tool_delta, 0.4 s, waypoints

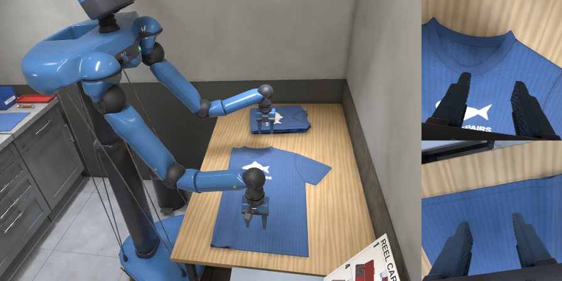R 63 954 810, 0 100 0, -98 0 20, 50. L 184 953 1419, 0 100 0, 98 0 -19, 51. Base. Camera 1096, -6 57 82, 99 11 0

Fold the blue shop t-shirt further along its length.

R500495546500500500500 L501506546500500500500 B500500500
